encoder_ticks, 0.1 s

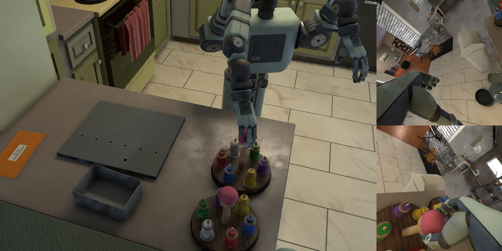R joints 149 -13 -17 91 -25 -20 12, 601 -181 168, -1 0 -100, 100 7 -1, 45, tips 13 10 104, 20 69 105, 6 67 105, -8 36 47. L joints 169 23 49 111 67 -28 2, 446 168 280, 0 0 -100, -96 -29 0, 81, tips 13 10 103, 18 -89 104, 3 -89 105, -11 -90 102. Torso joints 717. Base. Camera 1383 -436 910, -75 7 -66, 9 100 0
3743,1897,1855,3084,1766,1817,2180,45,13,10,104,20,69,105,6,67,105,-8,36,47,3975,2304,2603,3316,2808,1734,2068,81,13,10,103,18,-89,104,3,-89,105,-11,-90,102,717,0,0,2048

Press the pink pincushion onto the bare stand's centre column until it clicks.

3735,1895,1854,3086,1769,1821,2178,30,14,24,103,19,61,105,5,59,103,-8,35,47,3975,2304,2603,3316,2808,1734,2068,81,13,10,103,18,-89,104,3,-89,105,-11,-90,102,717,0,0,2048
